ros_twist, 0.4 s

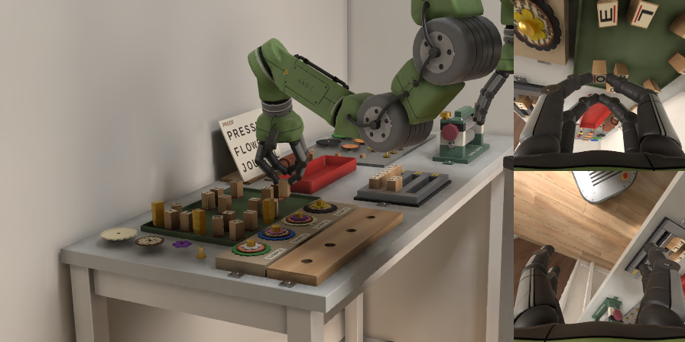R 341 -153 176, 0 0 -100, 34 94 0, 126, tips 18 -74 147, 18 74 147, -18 74 147, -18 -74 147. L 472 297 73, 29 -19 -94, 55 84 0, 15, tips 18 15 146, 18 -16 146, -18 -5 146, -18 6 146. Base. Camera -1139 847 497, 93 -28 -24, -30 -95 -3

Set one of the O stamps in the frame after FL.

right_twist: {linear: {x: 0.000, y: 0.000, z: 0.000}, angular: {x: 0.00, y: 0.00, z: 0.00}}
right_gripper: {position: 0.126}
right_thumb: {thumb_x: 0.000, thumb_y: 0.000, thumb_z: 0.000}
right_index: {index_x: 0.000, index_y: 0.000, index_z: 0.000}
right_middle: {middle_x: 0.000, middle_y: 0.000, middle_z: 0.000}
right_ring: {ring_x: 0.000, ring_y: 0.000, ring_z: 0.000}
left_twist: {linear: {x: 0.024, y: -0.114, z: 0.084}, angular: {x: 0.01, y: -0.01, z: -0.10}}
left_gripper: {position: 0.000}
left_thumb: {thumb_x: 0.000, thumb_y: 0.000, thumb_z: 0.000}
left_index: {index_x: 0.000, index_y: 0.000, index_z: 0.000}
left_middle: {middle_x: 0.000, middle_y: 0.000, middle_z: 0.000}
left_ring: {ring_x: 0.000, ring_y: 0.000, ring_z: 0.000}
cmd_vel: {linear: {x: 0.000, y: 0.000}, angular: {z: 0.000}}
